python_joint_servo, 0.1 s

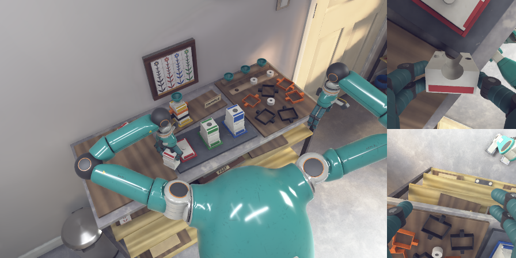R joints 138 119 -83 121 116 -108 -87, 342 -407 182, 1 0 -100, -53 85 -1, 99, tips 0 -59 145, 12 57 147, -12 57 147. L joints 107 91 -52 135 -65 98 -60, 353 235 117, -1 0 -100, -68 -73 1, 52, tips 0 35 145, 12 -34 147, -12 -34 146. Torso joints 375. Base. Camera -364 192 1117, 64 -6 -77, -19 -98 -8
right.servo_j([2.404, 2.070, -1.441, 2.117, 2.017, -1.883, -1.515])
right.gripper.move(0.099)
right.move_thumb(0.000, -0.059, 0.145)
right.move_index(0.012, 0.057, 0.147)
right.move_middle(-0.012, 0.057, 0.147)
left.servo_j([1.867, 1.583, -0.904, 2.351, -1.137, 1.703, -1.045])
left.gripper.move(0.052)
left.move_thumb(0.000, 0.035, 0.145)
left.move_index(0.012, -0.034, 0.147)
left.move_middle(-0.012, -0.034, 0.146)
torso.move(0.375)
base.move(0.000, 0.000, 0.000)

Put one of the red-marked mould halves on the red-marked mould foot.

right.servo_j([2.404, 2.071, -1.441, 2.117, 2.017, -1.882, -1.516])
left.servo_j([1.893, 1.540, -0.916, 2.320, -1.140, 1.720, -0.871])
left.gripper.move(0.038)
left.move_thumb(0.000, 0.003, 0.134)
left.move_index(0.012, -0.008, 0.140)
left.move_middle(-0.012, -0.008, 0.140)
